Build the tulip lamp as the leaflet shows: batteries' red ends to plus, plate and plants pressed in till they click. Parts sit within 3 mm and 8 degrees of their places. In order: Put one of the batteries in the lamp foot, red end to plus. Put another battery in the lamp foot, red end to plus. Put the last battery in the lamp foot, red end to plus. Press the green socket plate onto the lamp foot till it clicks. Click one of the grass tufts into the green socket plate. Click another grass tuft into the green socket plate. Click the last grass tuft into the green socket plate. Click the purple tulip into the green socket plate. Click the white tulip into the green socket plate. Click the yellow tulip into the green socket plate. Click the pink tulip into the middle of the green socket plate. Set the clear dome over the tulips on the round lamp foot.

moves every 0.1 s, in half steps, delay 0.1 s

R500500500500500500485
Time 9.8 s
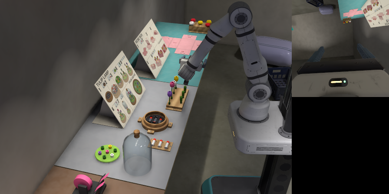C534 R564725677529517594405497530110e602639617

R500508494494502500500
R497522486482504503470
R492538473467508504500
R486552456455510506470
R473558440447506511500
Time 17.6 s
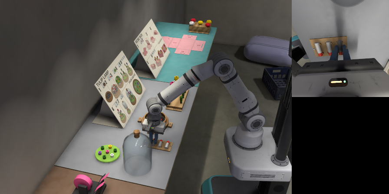C534 R507803590500600500404500527013e585694604

hold
R500496500
R501476502
R500452511
R497434537
R494430564
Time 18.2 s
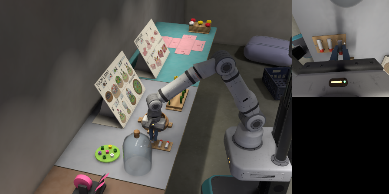C534 R507796591500600500404500527013e588692605

R492444588
R491462602
R488480609
R488494609
R490510604
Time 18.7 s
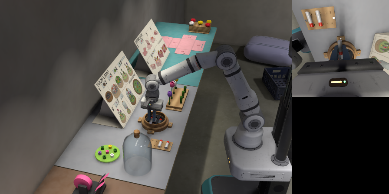C534 R504785617500600499404500527013e592690614

R490524593
R494532564
R496532536
R499520513
hold
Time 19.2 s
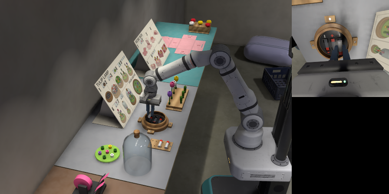C534 R502792635500600500404500527013e587692621

hold
hold
R500514500
R502526499
R500528500
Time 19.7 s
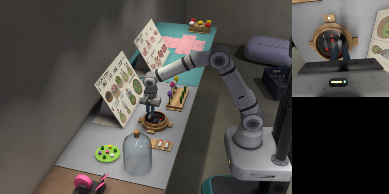C534 R502794635500600500404500527013e586693622

R500524500
R500520500
R501518502
R503522501
R502524499
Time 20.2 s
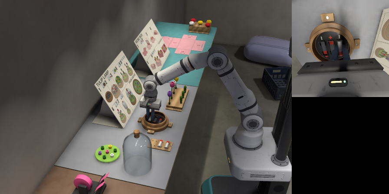C534 R502799635499600500404500527013e584694622

R502522499
hold
hold
R502512499
R502504499501500497510
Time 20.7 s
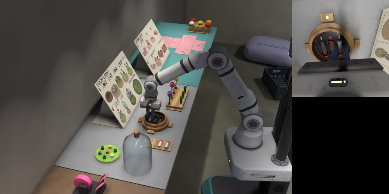C534 R502799635499600500404499527013e584694622

R502502499501500497506
hold
R500498500
hold
hold
